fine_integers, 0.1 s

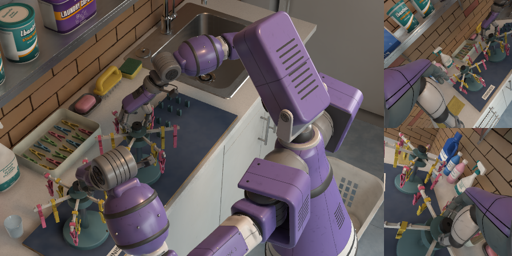R 529 -42 225, 0 -1 -100, 70 72 0, 38, tips 15 20 124, 23 73 125, 7 74 125, -10 40 66. L 329 398 449, 0 0 -100, -92 39 0, 90, tips 15 6 124, 23 -99 125, 6 -99 125, -10 -40 66. Base. Camera -263 1072 1477, 35 -65 -68, -88 -48 1
52879,-4196,22481,11794,29073,-95,3767,1481,2049,12425,2321,7270,12514,664,7363,12545,-977,4046,6577,32862,39845,44915,17340,-26190,23,9006,1523,570,12402,2350,-9937,12531,620,-9934,12504,-985,-4046,6601,0,0,0

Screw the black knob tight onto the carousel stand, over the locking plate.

52980,-4218,22481,5893,30805,-81,3779,1470,2062,12425,2319,7275,12511,666,7357,12548,-975,4045,6553,32851,39887,44918,17339,-26191,17,9016,1519,561,12405,2352,-9902,12570,614,-9961,12574,-984,-4060,6631,5,-10,1
